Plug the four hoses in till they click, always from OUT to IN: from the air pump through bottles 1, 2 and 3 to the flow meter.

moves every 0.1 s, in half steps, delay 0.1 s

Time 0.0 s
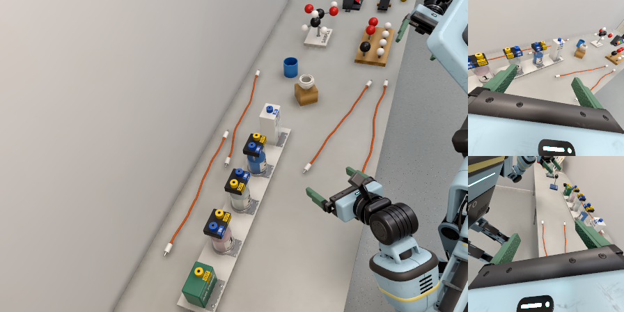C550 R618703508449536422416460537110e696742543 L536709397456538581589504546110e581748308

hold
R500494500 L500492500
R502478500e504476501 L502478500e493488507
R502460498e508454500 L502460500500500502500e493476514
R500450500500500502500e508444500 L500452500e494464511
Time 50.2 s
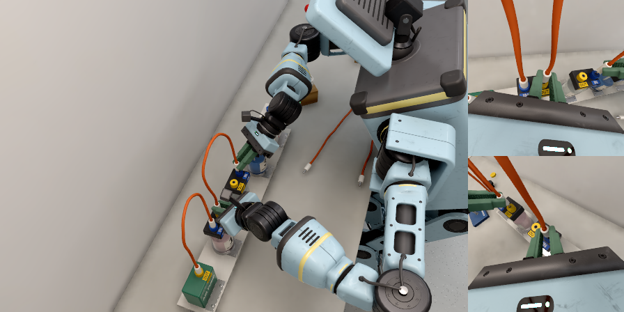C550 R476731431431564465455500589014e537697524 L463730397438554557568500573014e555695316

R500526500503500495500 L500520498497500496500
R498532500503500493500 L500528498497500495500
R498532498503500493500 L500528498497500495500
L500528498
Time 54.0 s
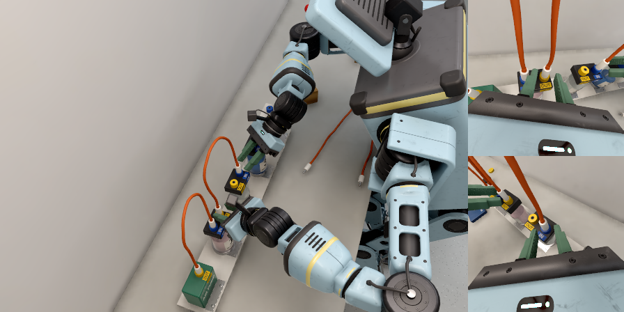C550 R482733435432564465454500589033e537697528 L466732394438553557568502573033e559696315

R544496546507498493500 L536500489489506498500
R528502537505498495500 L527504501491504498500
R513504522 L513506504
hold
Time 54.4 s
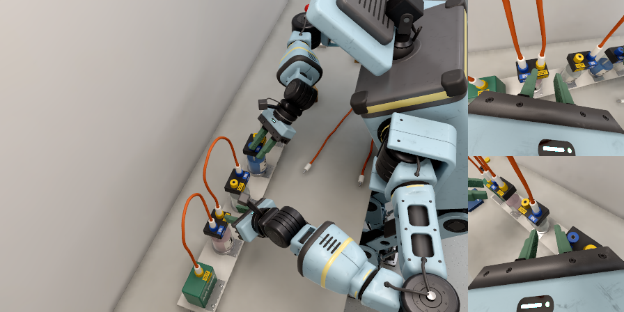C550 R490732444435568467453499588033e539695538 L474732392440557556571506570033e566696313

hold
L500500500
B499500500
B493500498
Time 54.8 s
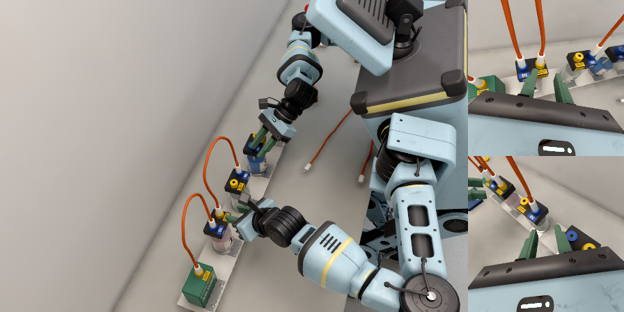C550 R490732444435568467453499588033e540695539 L474732392440558556571506570033e566696313

B481501496
B467501493
B454501490
R507498496500500500500 B445501488
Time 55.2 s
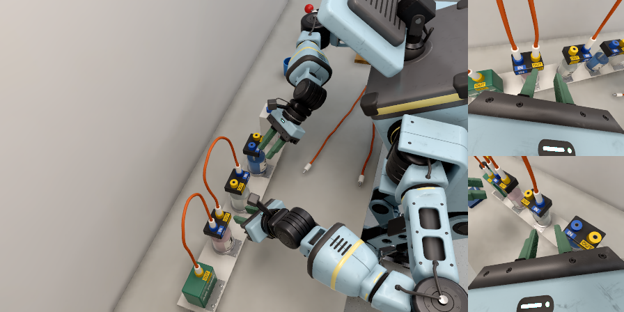C550 R499733442435568468454499589033e548695536 L482732391441558557572506569033e572696311

B440502487
B439502487
R500500500 B442502487
B447501489
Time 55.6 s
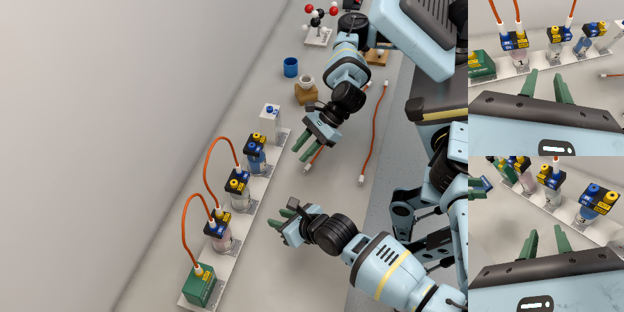C550 R524732436433568470458499591033e575695529 L504732386443558559575506566033e590696303

B455501490
B466501493
B479501495
hold
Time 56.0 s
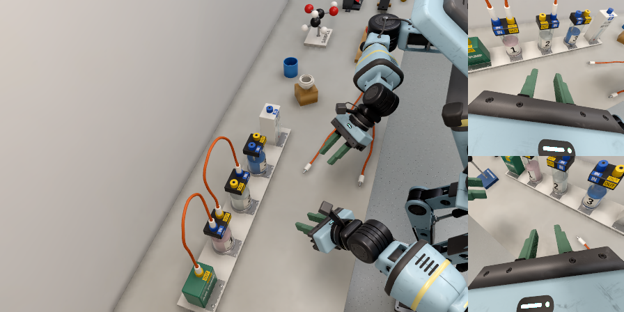C550 R541732432432568472461499592033e596695523 L520732382445557560576506564033e604696297

hold
hold
hold
hold
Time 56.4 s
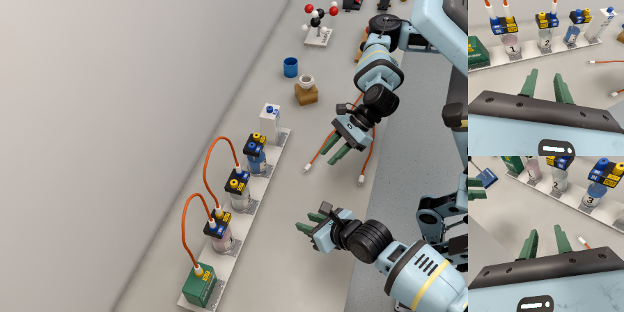C550 R540733433433569472461499592033e598695522 L519732383445558560577506564033e605696296

hold
hold
R501500504 L498500502
R510500520 L503500514498502500500
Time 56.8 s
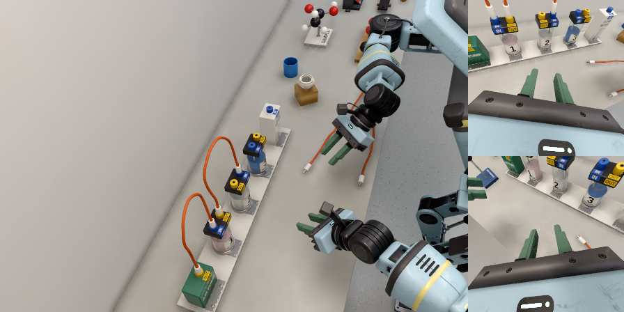C550 R541732432433568472461499592033e598695522 L520732382445558560577506564033e605696296

R520500541504498497500 L506500529494504499500
R531500561506496491500 L507500544485506499500
R535500573511496485500e530476557 L506500550480510500500
R537502572515494483500e531468553 L508502549473516499500
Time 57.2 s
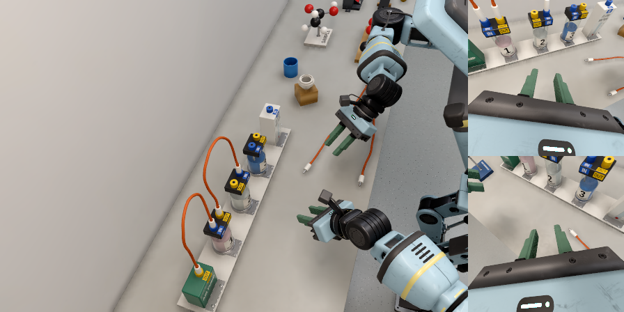C550 R546732442436572473459498591033e601694530 L521732389448562558579510560033e600695297

R536502568516492480500e530468547 L507502546469518498500
R534504567516492478500 L507502544467518498500
R534502567516492476500 L507502546467516498500
R534500567518492476500 L507502546467516498500
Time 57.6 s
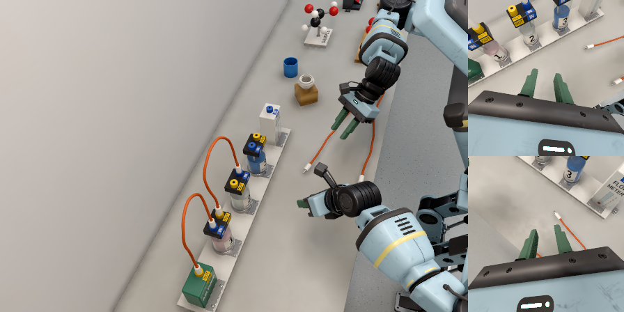C550 R554733458449584480454493588033e608688541 L523733399456575548586522545033e584693303

R536504568518492478500 L507502546467518498500
R534504567518494478500 L507504546467518498500
R534504567516494478500e525480524 L507504546467518498500
R534504567516492478500 L507506546467518498500e431474573
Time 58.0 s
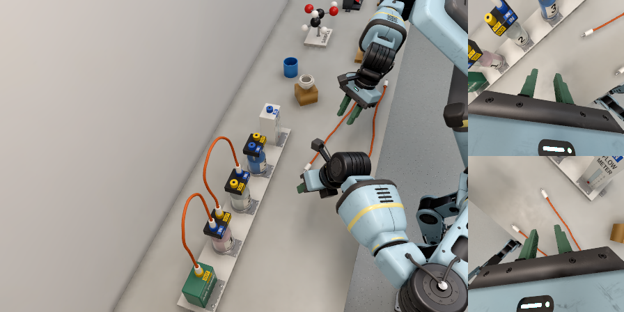C550 R562733472465593489448490585033e614684547 L524733409462586533592530527033e568690315

R534504567518492478500 L507506546467518498500
R534504567518492478500 L507506546467518498500
R534506567516492478500 L507508544467516498500
R534508567516494478500 L507508544467516498500
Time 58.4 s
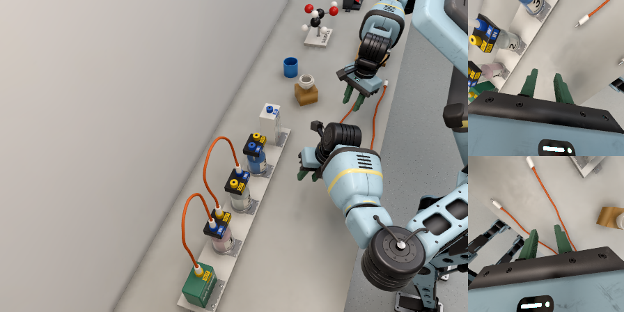C550 R569734487481598499441489580033e620681553 L526735419467593516594533506033e554685332

R534508569518494478500 L507508546467518498500
R534508567518492478500e522490516 L507508546467518498500
R532508567518492478500e519488513 L507510544467518498500
R532508567518492478500 L507512544469518498500
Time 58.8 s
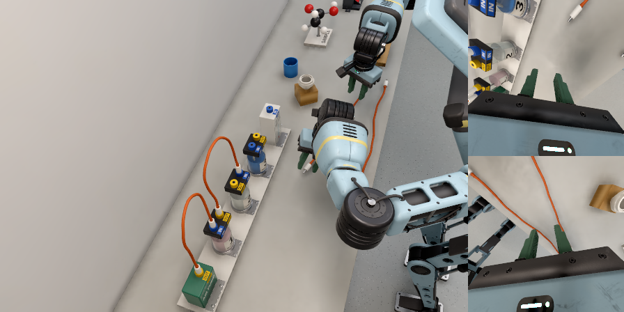C550 R577736502497599512435489575033e625680557 L527736429469595496594530485033e544680352

R533510565516492478500 L507516544467518498500
R534510567516494478500 L507516544467518498500
R534514567518494478500e516486509 L506516542467518498500
R531514565518492478500e515472503 L504518542467518498500
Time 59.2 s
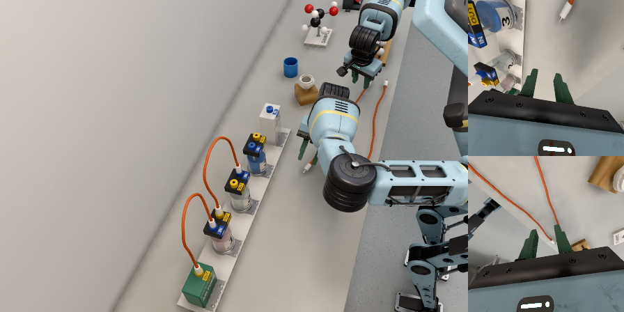C550 R584738517513596524429492570033e629680560 L529740438469592477591522465033e541679373

R531514563518492478500e513470502 L506520542469518498500e509490596
R531518563516492478500e513476502 L506522540469518500500e517486596
R531522565516492478500e511480502 L505524538467518500500e521484596
R534526571518492478500e506484499 L506532540469516500500e527494595
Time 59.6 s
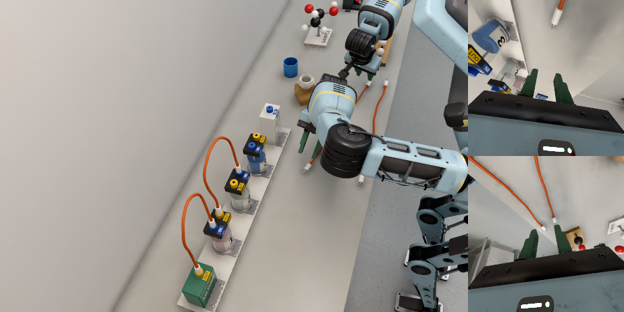C550 R591742531526589537424495565033e632674561 L530744447465584459585511449033e543677394

R537534574520492476500e507502505 L506542540473514499500e527516584
R536544578516494480500e513520514 L503546536482510500500
R537560574511496485500e520530520 L504558530492506500500
R528564558 L502554522498502500500
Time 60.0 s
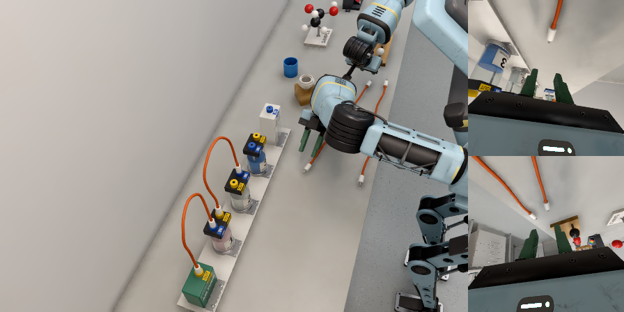C550 R599751548538578550420500561033e634674562 L531754455461576448580500441033e548680412

R520564537 L504548511
R508548519e506538509 L501532506
R504534507502500500500 L500524502
R500516500
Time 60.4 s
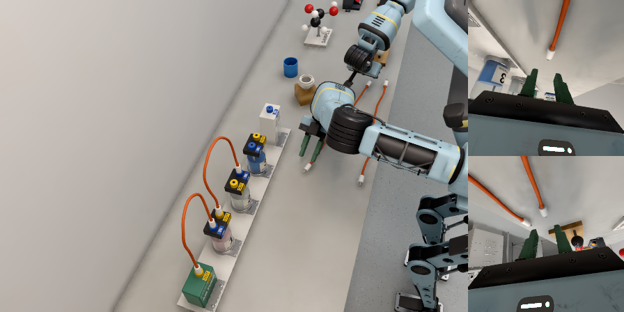C550 R603763556539577551420501560033e637682565 L531763458461576448580500440033e550687417

R500506498 L500502500
hold
R500500500
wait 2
R501512504 L500514500
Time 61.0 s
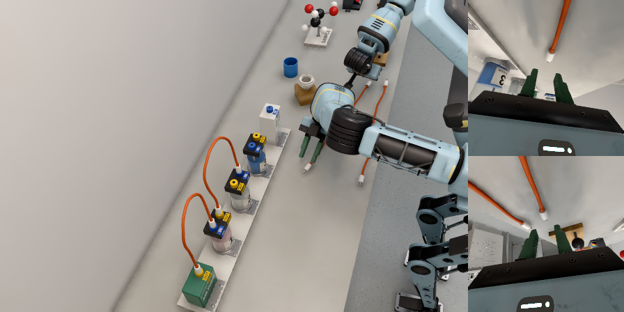C550 R603764555539576552420500560033e637684565 L531764458461576448580500440033e550688418

R502526510 L502526500
R504538509 L502536502500498500500
R503542505 L500538502
R500536502 L502536500
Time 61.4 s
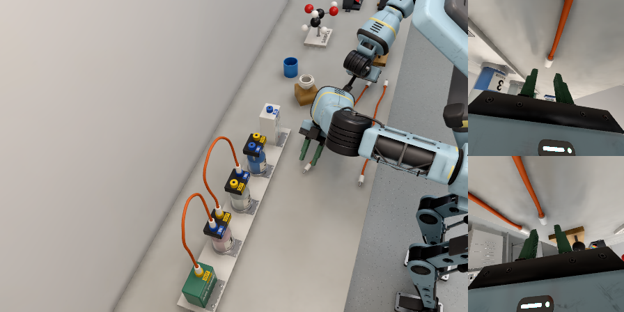C550 R603769557539576551420500560033e636686565 L531769458462576448581500441033e550691419

R500528502 L500528498
R500520502 L500520500
R500514500 L500512500
R500508500 L500506500
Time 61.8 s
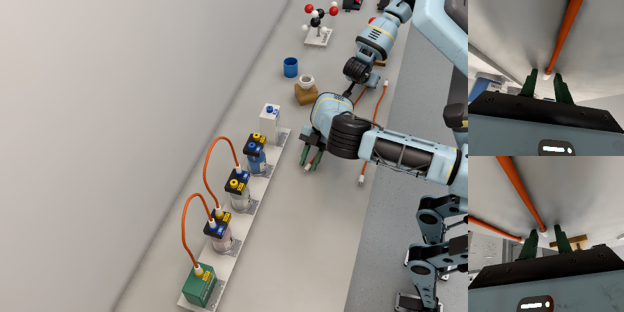C550 R604776557539576552420500560033e635690565 L532775458462576448581500441033e551695420

hold
hold
R500508500498500500467 L500504500500500498467
hold
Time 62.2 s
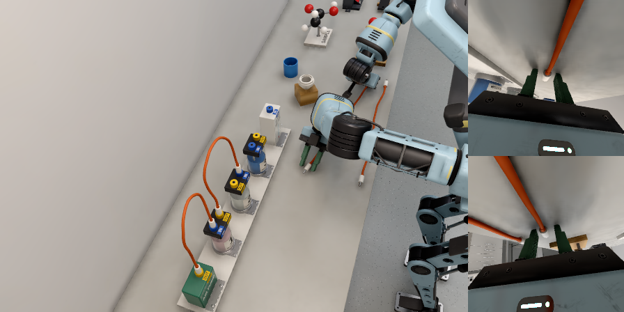C550 R604776557539576552420500560033e635690565 L532775458462576448581500441033e551696420

hold
hold
hold
hold
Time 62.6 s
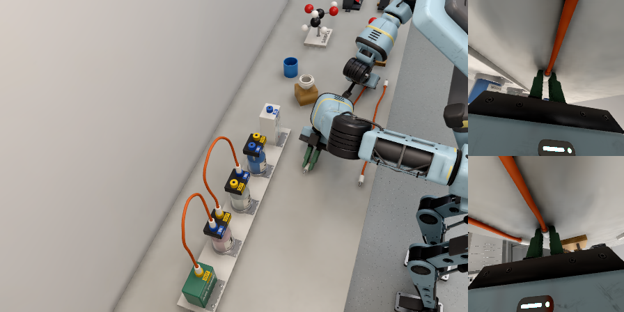C550 R603776557539576552420500560014e635690565 L532775458462576448581500441011e551696420

hold
L500504500
hold
R500504500 L500500500
R500486500496500501500 L500480498502500500500
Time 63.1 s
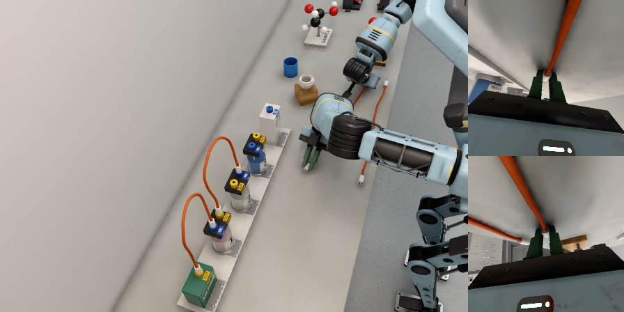C550 R603776557539576552420500560014e635690565 L531775458462576448581500441014e551696420

R495460497495498503500 L497456495505498497500
R486436491490498512500e529458511 L493436487513498495500
R476428482486498521500e537454513 L487430478523496491500
R464430473485498527500 L480432473531494492500
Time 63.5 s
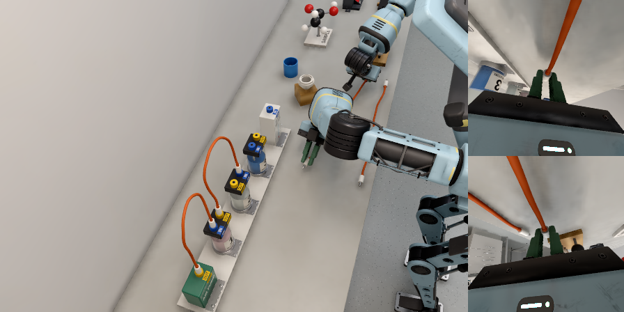C550 R601766556533581548419498559014e639685566 L530765456464581453581502442014e548689415

R456436466484500530500 L477438468533492493500
R447440460484500534500 L473440465536492495500
R444448454484502534500 L470448461536492495500
R438454447484502532500 L467456460536490497500
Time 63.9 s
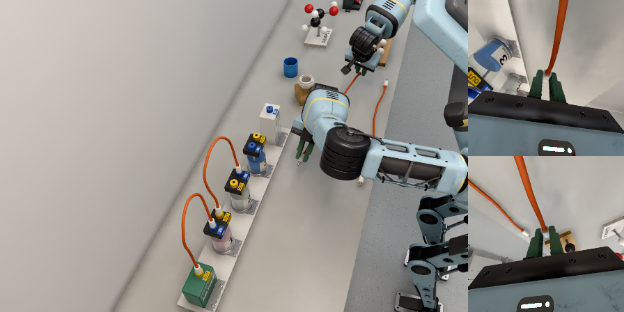C550 R591752548512592538421486560014e645678568 L525751449470592474585513449014e542678393

R436458443482504532500e490484492 L464460462536488497500
R433462440482506532500e486484491 L464464462536488495500
R430466436482506532500e477488486 L464466464534488495500
R427470433482506530500e473496487 L467470466534486495500
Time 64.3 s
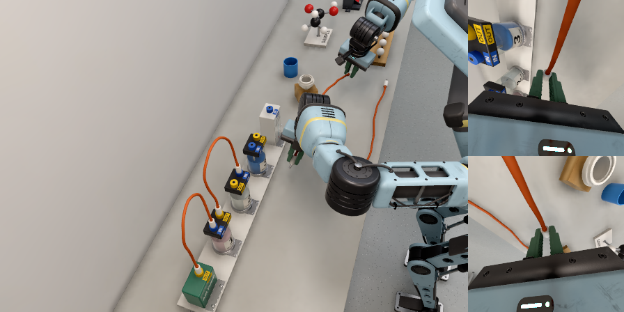C550 R576743535490596525428475565014e644675567 L517743441474597498589523461014e542676369

R427472429482508530500e466502484 L467472466534486495500
R424474427479508529500e461500479 L465476466534486495500
R424476425479508529500 L465478468534484495500
R424478423479510527500 L468482472533482493500
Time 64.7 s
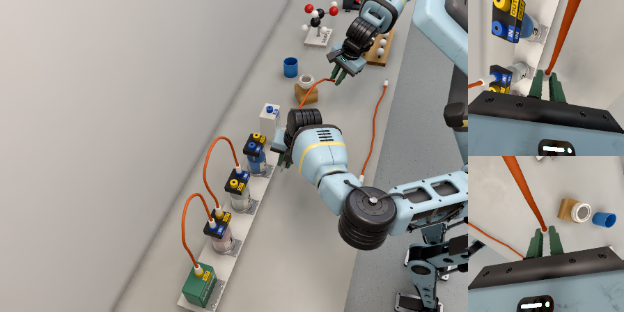C550 R560737519470595512438471573014e636674563 L510737433477595520594528478014e545679351

R423480422479512527500 L468480474531482494500
R423482420478512525500 L467482476531482494500
R422484418478512525500e447508462 L467484478531482494500
R422484416478512523500 L469484480531482494500e519512464
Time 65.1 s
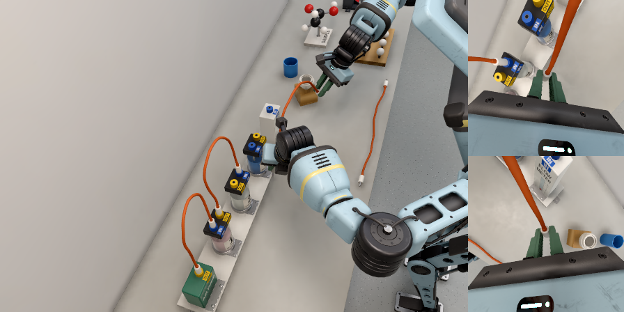C550 R543733502453588501450473582014e625676556 L503733428477589540597526498014e550683339

R424484417478512521500 L472486481529482492500
R426486417478512521500 L470486484527482493500
R426490417477512519500 L473490487527482493500
R426490417477514517500 L471488489527482493500
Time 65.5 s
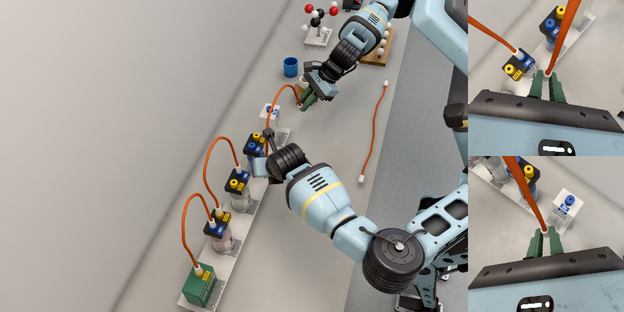C550 R526730483439579492462480590014e613679546 L496730424475580555597519517014e554686332

R428490414477514517500 L473490489527482491500
R428490414476512515500e455518429 L474490491527484491500
R431490418478512515500 L474492491525484491500
R438492427482510512500 L473494489519486492500
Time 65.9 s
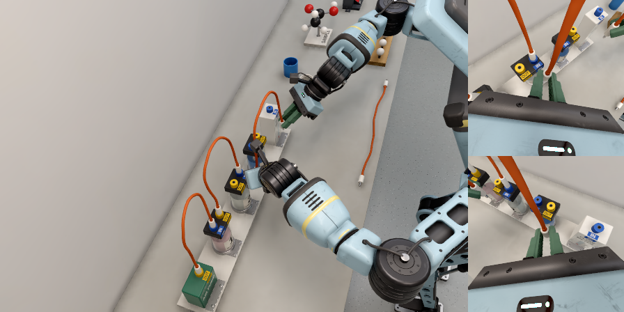C550 R510727464430569485473493596014e603685531 L490727422472569566594507532013e556689328

R449496439487506507500 L475496485513490493500
R464496460493502504500 L476494484507496496500
R477498476496502503500 L483496487
R488498490 L491498494
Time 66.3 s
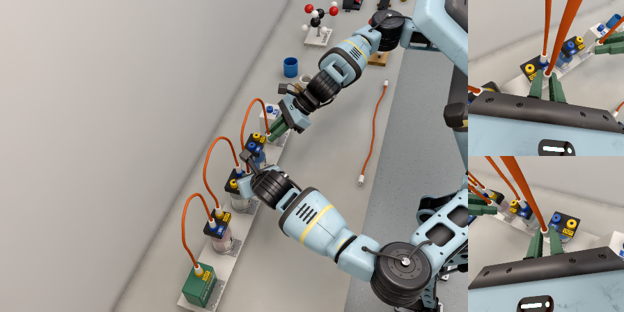C550 R500726452426565482477501597014e596688517 L485726418471565570592500538014e557691327

R495498497 L495498497
hold
hold
R500500500
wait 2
R489500504 L491500504
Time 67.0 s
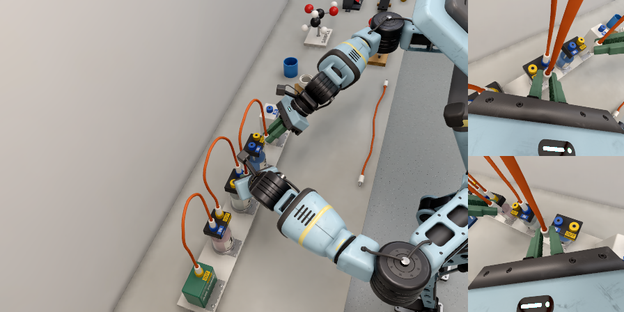C550 R499726452425564482477501597014e596689515 L484726418471565570592500538014e557691327

R475500509 L479500508498500498500
R468502513 L472502512495498497500
R464502515500500502500 L470504512495498497500
R468502515 L472504512496500499500
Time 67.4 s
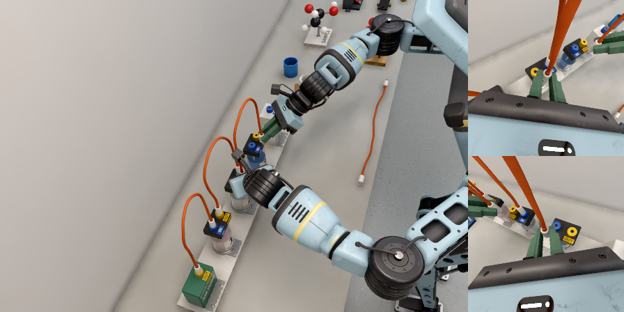C550 R495726453426564482477501597014e595689513 L480726419471566569592500538014e554691331

R474504511 L475504509496500499500
R478504511 L481506506496500499500
R481504508 L487510505
R487506505 L493512504
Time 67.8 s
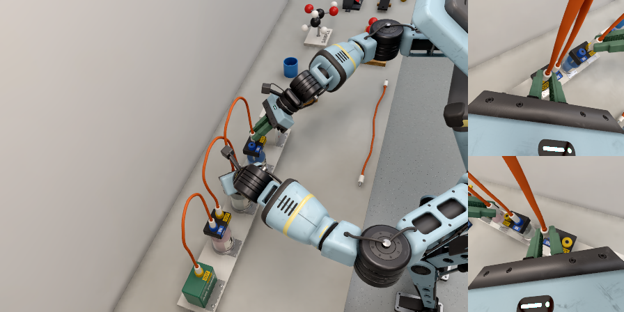C550 R489727456425564482477500597014e594691509 L475727421472569567592500538014e550691337

R493512504 L498512500
R496514501 L500512500
R498516500 L500512500
R500516500 L500512500
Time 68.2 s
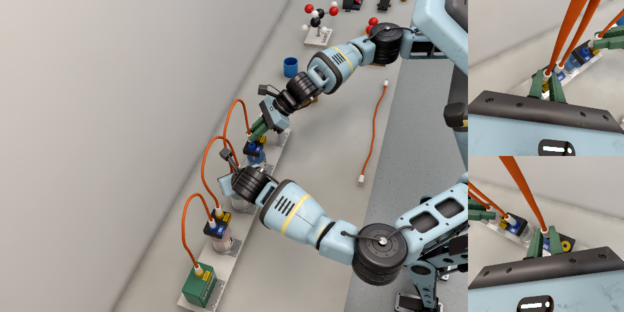C550 R486729457425564482477500597014e594693507 L474730422472569567592500538014e550692338

R500516500 L500514500
R500518500500500498500 L500516500498500500500
R500528500501500496500 L502522500495500497500
R500536500500500492500 L502528500
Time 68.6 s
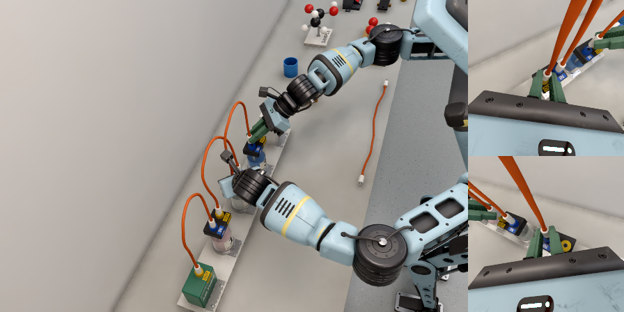C550 R486730457424563482477500597014e594694507 L474731422471569567592501539014e550693338

R500542500 L502534498493502495500
R500544500502500489500 L502534498
hold
hold
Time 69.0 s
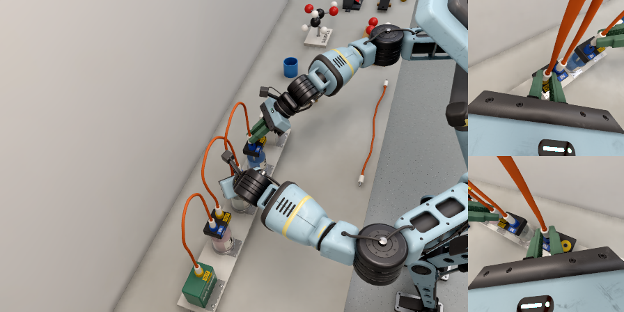C550 R487731457424562481477500597014e594694507 L474733422471569566592502539014e549693338

hold
L502542498491500494500e494498509
R496528503501500494500 L499554496487500495500
L499558496
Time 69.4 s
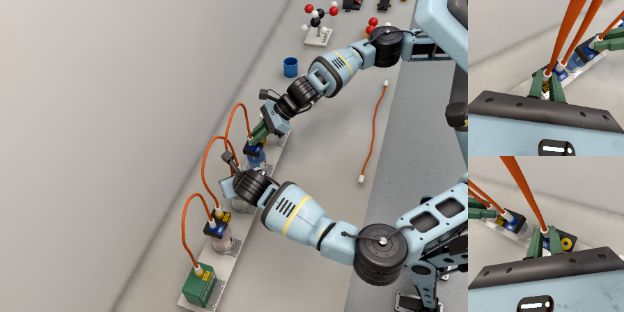C550 R487733457425564482477500597014e594695506 L474733422470569566592502539014e549693338

R496530501 L499560496488502492500
R496544501502500489500
R496556501503500485500 L501556496
R496562503 L500536498495500493500
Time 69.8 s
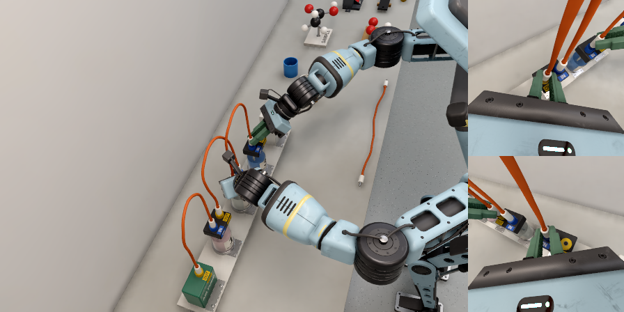C550 R487733457425563481476501597014e594696506 L474734422470569565592503539014e549693338

R498556502 L500514498499502496500
L500504500499502496500
R496552503 L500500500501502496500
R496534503500502492500
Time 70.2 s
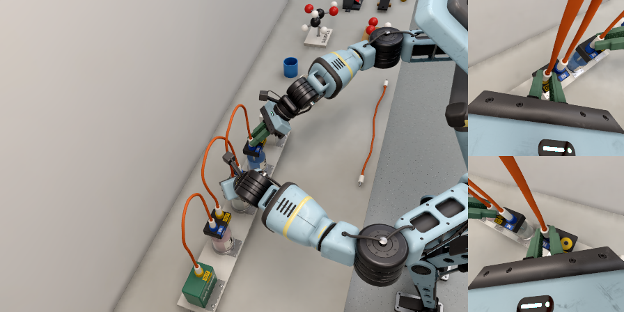C550 R487734457425564481476500597014e594696506 L474734422470569566592503539014e550693338

R496516503499502496500 L500498500
R496504503498502500500 L500496500
R494498501498502502500 L500494500500500500500
R494496501
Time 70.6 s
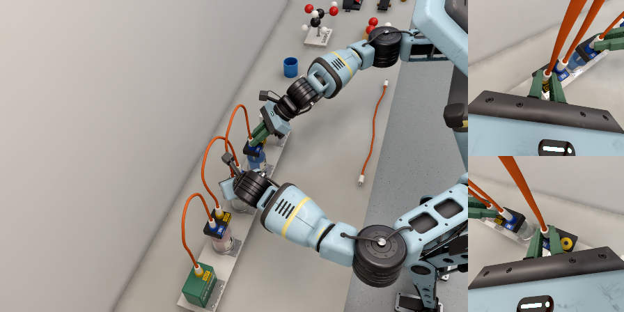C550 R487734457425564481476501597014e594696508 L474734422471569566592501539014e550693338

hold
hold
R496498501498500502500 L500496500
R496502501498500500510 L500500500500500500510
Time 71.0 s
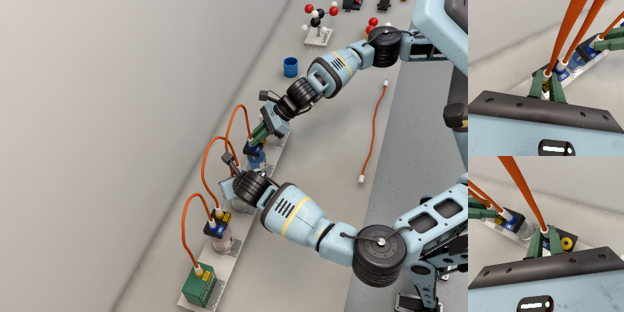C550 R487734457425564482477501597014e594696507 L474734422471569566592502539014e550693338

hold
hold
hold
R502500502 L501504496
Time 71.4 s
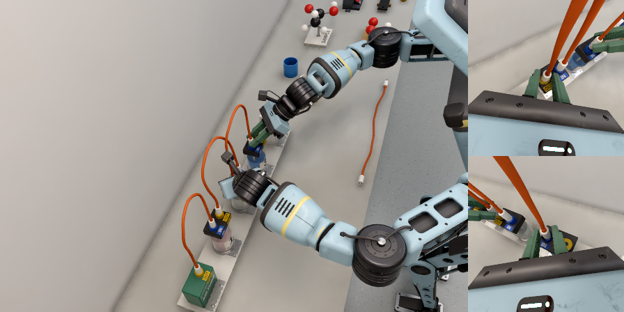C550 R486734457425564481477501597024e594696507 L473734422471569566592502539024e550693338

R520494510500500502500 L512498487
R543490520e514480562 L524492479
R564490534502498500500 L540490478
R576492544505496495500 L556492483496502501500
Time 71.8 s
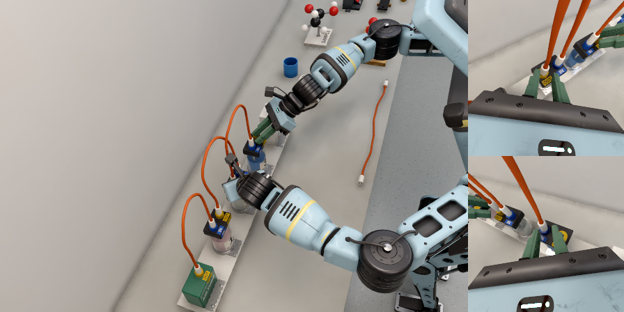C550 R493733460425563481476501597024e595694514 L477732419471569566592502539024e552692334

R586498552511492485500 L567498491488506500500
R591498557518488480503 L573498500477510498500
R590498562522484475500 L573498508471512498500
R588500562521484473500e538462556 L572500512467514498503
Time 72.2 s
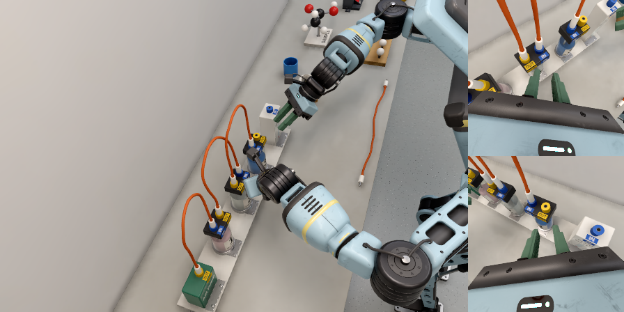C550 R512732471433572483470494595027e603688532 L492731417474576559594506534024e557690327

R587502560523484471500e538460547 L570502513465514499500e489472516
R587500560523482471500e537464542 L568500515465514499500e484468522
R586500562523482473500 L569498517465514499500
R586502564523484473503 L569502517465514499500
